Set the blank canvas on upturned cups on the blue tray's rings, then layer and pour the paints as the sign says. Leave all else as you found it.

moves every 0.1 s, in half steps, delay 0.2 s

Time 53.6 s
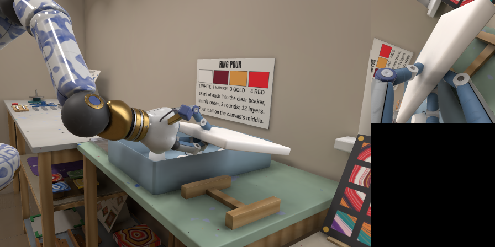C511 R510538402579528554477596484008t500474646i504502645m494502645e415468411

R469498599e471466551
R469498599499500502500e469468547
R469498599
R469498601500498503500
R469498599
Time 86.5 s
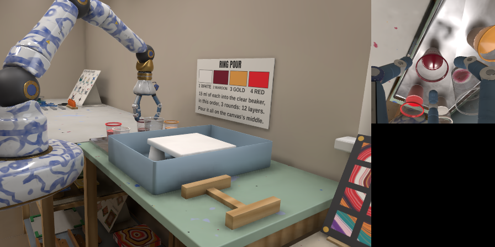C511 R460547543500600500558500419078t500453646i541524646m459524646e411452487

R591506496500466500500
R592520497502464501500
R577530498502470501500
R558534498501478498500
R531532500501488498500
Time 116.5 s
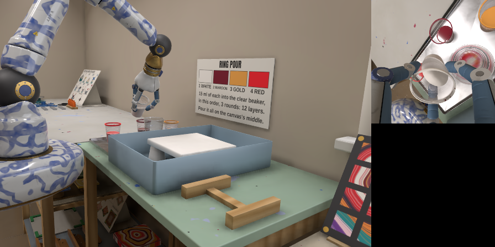C511 R458536518469587539561550438045t500469646i526516646m474514646e415440462

R470504455475484474500
R470504455473486476500
R471506456475486477500
R473520460478486477500
R475538464479486478500
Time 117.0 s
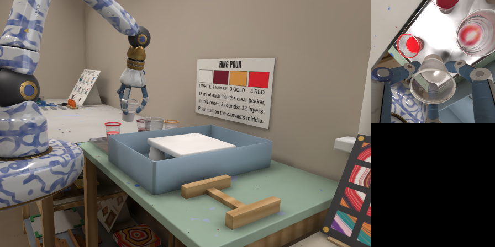C511 R450537506486598515577520440045t500469646i526516646m474514646e404435453

R483564476484492487500
R492582488492496494500
R498578496
R498560499
R500540500
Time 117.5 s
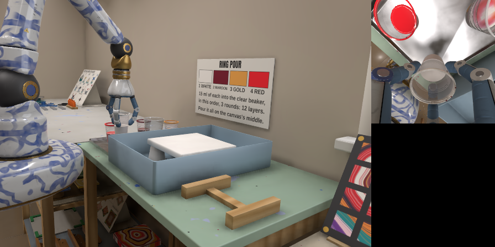C511 R446550498500600500584500446045t500469646i526516646m474514646e401435454

R500528500t500507498i491494497m508496497e504508527
R501514498t500502499i497498499m503499499
R500504500t500499500i501500500m499500500
R500500500t500499500i501501500m499501500
Rt500498500i501501500m499501500
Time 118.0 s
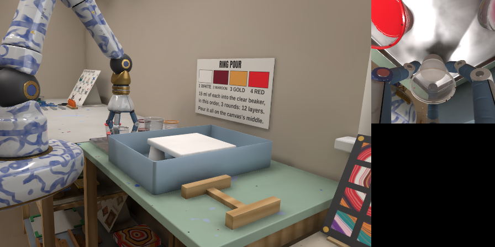C511 R446561498500600500584499446046t500468646i527516647m474515646e404437463

Rt500498500i502501500m498501500
Rt500495500i505503500m494503500
Rt500490500i510505500m490506500
Rt500489500i511506500m489507500
Ri508504500
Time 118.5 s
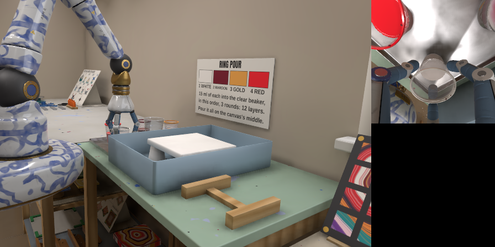C511 R446561498501600500584499446053t500464646i530518647m471516646e404437463

hold
hold
hold
hold
R500486500
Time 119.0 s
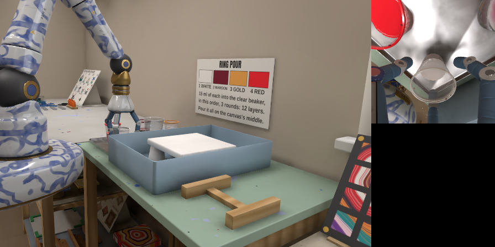C511 R446561498501600500584499446077t500454646i540524647m460523646e404437463

R500470500
R500446500
R503426505500502500500
R510420529499508502500
R519428556499514502500
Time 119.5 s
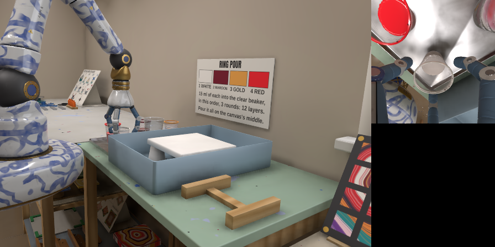C511 R446555498501600500584500446077t500453646i540524647m460523646e402436458

R524456584499520502500
R530480599500526500500
R531494608500528500500
R533498609500528500500
R532502606500526500500
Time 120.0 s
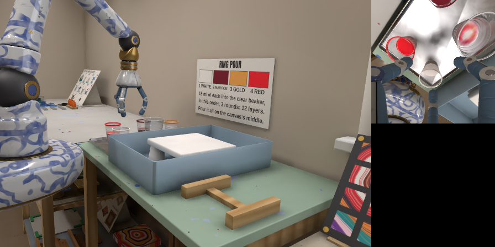C511 R451540514500600500575500434077t500453646i540524647m460523646e402437463

R530508599503524500500
R522528574503520500500
R515544548503512500500
R508544525501506498500
R504534508
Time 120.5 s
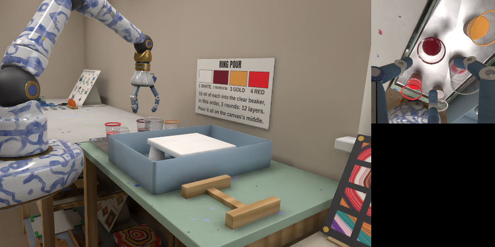C511 R458542539499600499559500419077t500453646i540524647m460523646e408448483

R500518500
hold
hold
R497510503
R498522506
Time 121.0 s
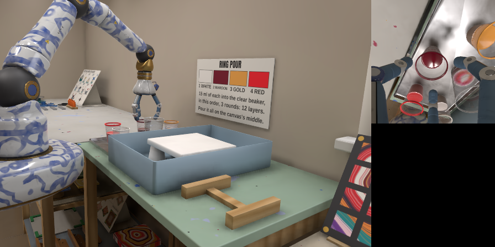C511 R459549542500600500557500418077t500453646i540524647m460523646e410452488

R498540506502500501500
R500552503t500503500i498498500m502499500
R500546500t500505500i496497500m504498500
R500532500t500505500
R500514500t500501500i499500500m501500500
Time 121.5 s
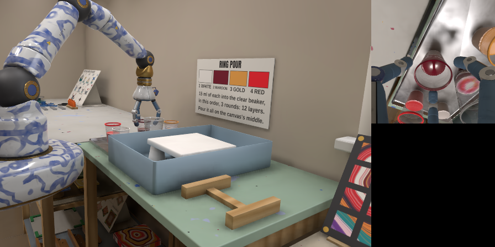C511 R459556543499600500557501418076t500454646i540523647m460523646e411455490

Rt500504500i495497499m505497500
Rt500502500i498499500m502499500
Rt500503500i496498500m503498500
Rt500506499i492495499m508495499
Rt500505500i496498500m504497500
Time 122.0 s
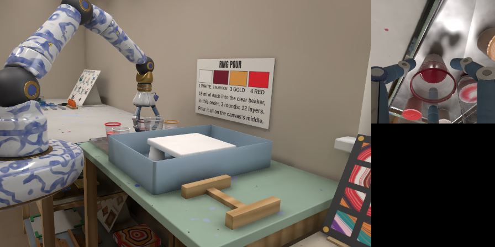C511 R459561543499600500557501418064t500460647i535520646m465520647e412456492

Rt500504500i496498500m504498500
Rt500504500i496498500m504498500
Rt500504500m504498500
Rt500504500i496498500m504498500
Rt500500501i499499500m500499500
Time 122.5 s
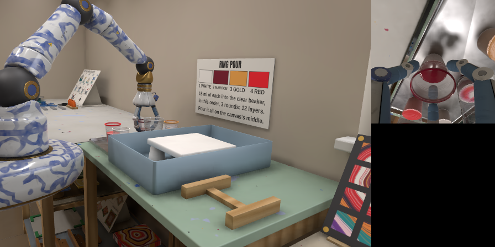C511 R459561543499600500557501418051t500466646i529517646m471517646e412456492

Rt500503499i495496498m504497498
Rt500507498i491494497m509495497
Rt500509497i489493496m511494496
hold
Rm510495497
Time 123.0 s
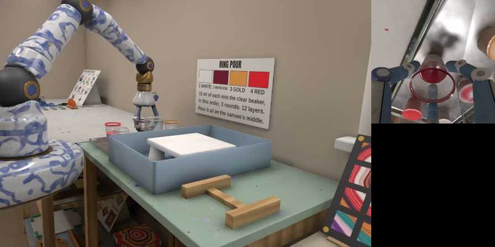C511 R459561543499600500557501418047t500468647i527516646m473515646e412456492

hold
hold
R500488500
R498474499
R500454497504500501500
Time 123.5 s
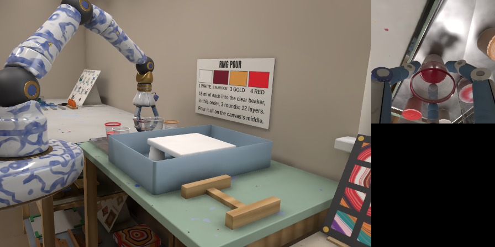C511 R459561543499600500557501418046t500468646i527516646m474515646e412456492

R502440494507500503500
R507442488515500510500
R510454485523500516500
R511468480528500520500
R510478478531500522500
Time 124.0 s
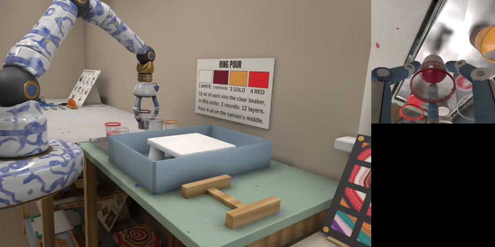C511 R459549542496600506557507418046t500468646i527516646m474515646e412451485

R510484478531500522500
R512484479531500522500
R512484479531500522500t500509497i488493496m511494496
R512484479534500522500
R510484478534500522500
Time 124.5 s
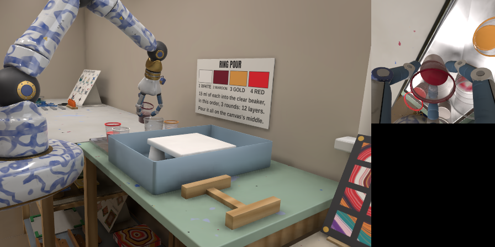C511 R461543537478592532552539424046t500468646i527516646m474515646e419446473

R510484478531500522500
R512486479531500522500
R511488480532500521500
R510494485532500521500
R505498491531500522500
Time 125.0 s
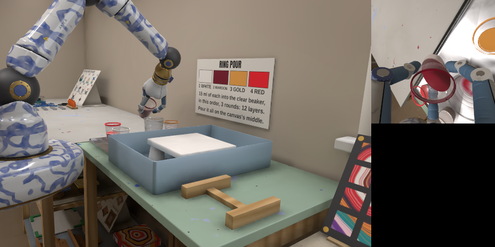C511 R464539533462574556542568439045t500469646i527516646m474515646e429447465

R505502494529500521500
R504500495526500519500
R504500495520500514500
R503500497512500507500
hold
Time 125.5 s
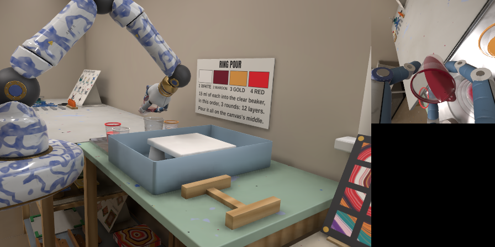C511 R465538530451548572527587460045t500469646i527516646m474515646e440453462

R500500500502500501500
hold
R500500500
hold
hold
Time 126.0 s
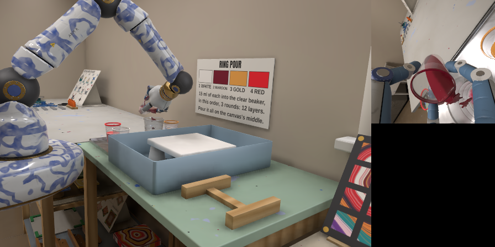C511 R465538530449542575524591465045t500469646i527516646m474515646e443455462

hold
hold
hold
hold
R500498500497500497500
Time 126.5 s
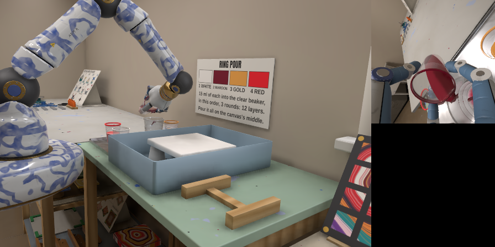C511 R465538530449542575524591465045t500469646i527516646m474515646e443454462

R499498502492500494500
R495498503483500489500
R495498503474500484500
R495498506470500480500
R495500509468500476500
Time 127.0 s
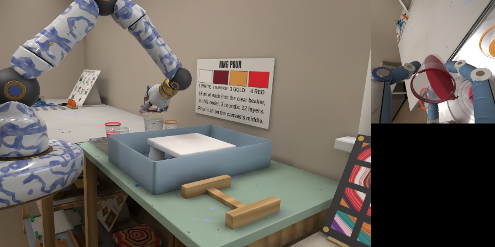C511 R465538531451549572528587460045t500469646i527516646m474515646e440452462

R491506514468500476500
R489510517466500478500
R488512521466500478500
R488514524465500477500
R487514523465500477500
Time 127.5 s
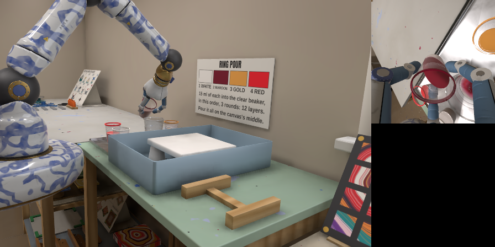C511 R464540533463576554543566438045t500469646i527516646m474515646e428446466

R488514521468500476500e459502538
R488514521468500476500
R487514523465500477500
R488516524465500477500
R488518521466500478500
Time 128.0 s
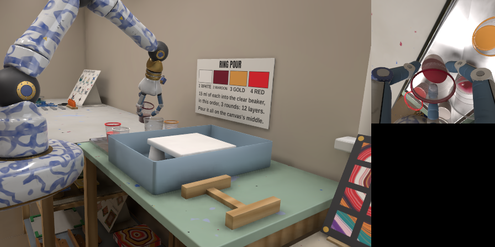C511 R461544538481594528553534423045t500469646i527516646m474515646e418446475

R489530520472500480500
R493542515477500484500
R495550509488500490500
R497552503495500496500
R498542499
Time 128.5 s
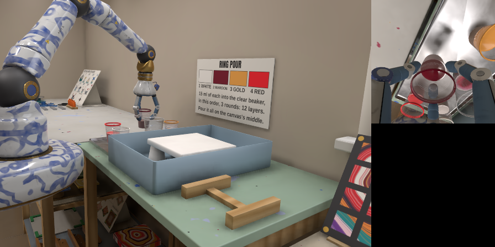C511 R459551543499600502556502417045t500469646i527516646m474515646e411452488

R500530500t500506498i491495497m508495497
R500516500t500502499i497498499m503498499
Rt500499500i501500500m499500500
Rt500499500i501501500m499501500
Rt500499500i501501500m499501500
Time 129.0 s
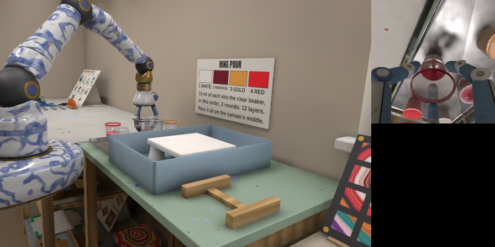C511 R459560543500600500556500417046t500468646i527516646m474515646e411456492

Rt500498500i502501500m498501500
Rt500494500i505503500m494504500
Rt500489500i510505500m490506500
Rt500489500i510506500m489506500
hold
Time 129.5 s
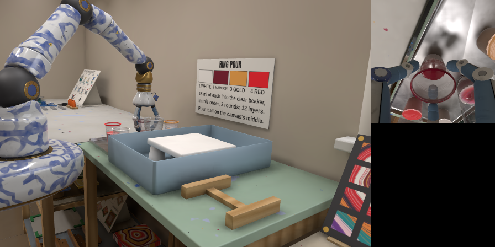C511 R459561543500600500556500417054t500464646i530518646m470517646e411456492

Ri504502500
hold
hold
hold
R500488500
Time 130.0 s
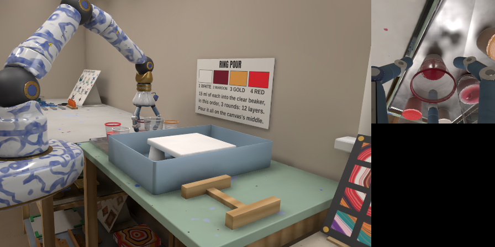C511 R459561543500600500556500417076t500454646i540523647m460523646e412456492

R500474500
R501454498
R506438499500498500500
R514426499500492500500
R527426499500486500500
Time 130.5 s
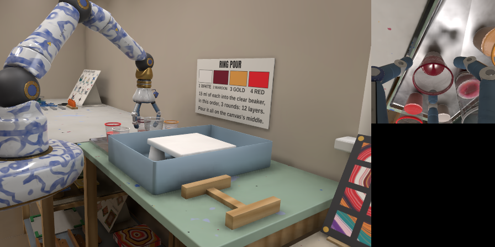C511 R459555543500600500556500417077t500454646i540523647m460523646e411454490

R542442498500478500500
R557464500500470500500
R565490499500466500500
R567506497500464500500
R567516497502464501500
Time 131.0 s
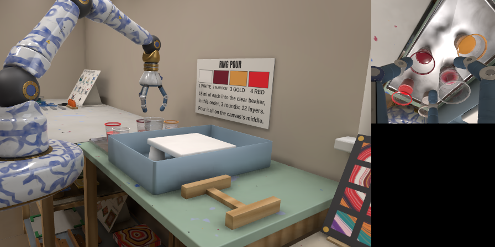C511 R468540543501600500569500427077t500454646i540523647m460523646e414452486

R565520499502466501500
R555526498500472500500
R541530497500478500500
R521528499
R508524499501496498500
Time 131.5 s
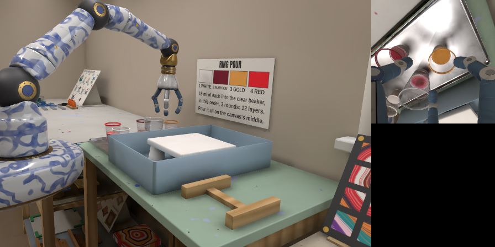C511 R484544542500600500588500452077t500454646i540523647m460523646e426461489

R500514500
R500504500
hold
hold
R500510500
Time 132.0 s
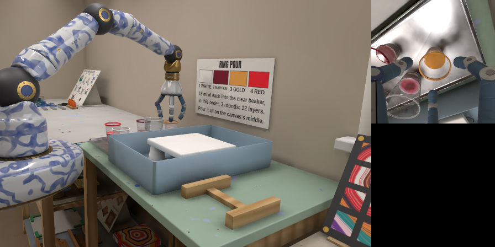C511 R487549542500600500590500457077t500454646i540523647m460523646e429463490

R502524501
R502542501
R503554503t500503500i498499500m502499500
R502548501t500505500i496497500m504498500
R503532500
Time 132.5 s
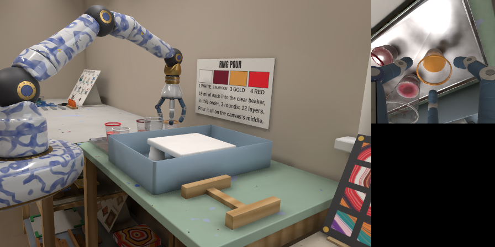C511 R488553542500600500590500457077t500454646i540523647m460523646e430465491

R501516498t500504500i496498500m504498500
Rt500503500i496498500m504498500
Rt500501500i498499500m501499500
Rt500502500i497498500m503499500
Rt500506499i493496498m507496499
